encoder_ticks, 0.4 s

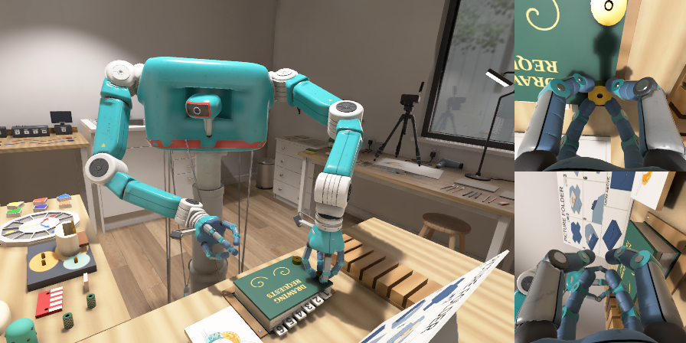R joints 29 12 -68 77 -73 -39 -31, 499 38 109, 88 48 -3, -33 55 -77, 20, tips 0 -17 123, 17 0 123, 0 17 123, -17 0 123. L joints 67 36 -87 58 88 -65 22, 549 254 57, 0 0 -100, -97 24 0, 21, tips 0 17 122, 18 0 123, 0 -17 123, -16 0 123. Torso joints 558. Base. Camera 1086 -28 477, -94 20 -29, 19 98 5
2374,2188,1274,2923,1221,1603,1693,20,0,-17,123,17,0,123,0,17,123,-17,0,123,2813,2455,1063,2706,3047,1313,2297,21,0,17,122,18,0,123,0,-17,123,-16,0,123,558,0,0,2048

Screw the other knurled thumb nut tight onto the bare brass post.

2374,2188,1273,2923,1221,1602,1693,20,0,-17,123,17,0,123,0,16,123,-17,0,123,2811,2457,1067,2708,3042,1311,1692,5,0,7,117,0,0,115,0,-1,115,0,0,114,558,0,0,2048
